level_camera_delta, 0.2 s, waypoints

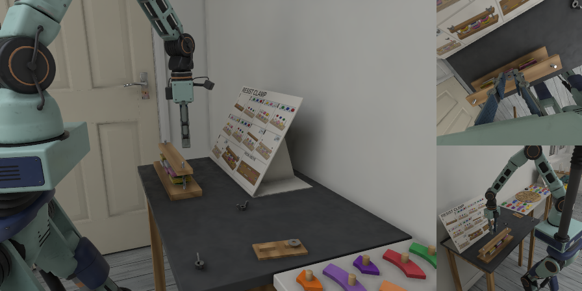R -108 254 1009, 1 100 -1, 12 -1 -99, 23. Base. Camera 386, -1 26 96, 100 3 0

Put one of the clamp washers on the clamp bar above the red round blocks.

R478493548501500500494 B500500500
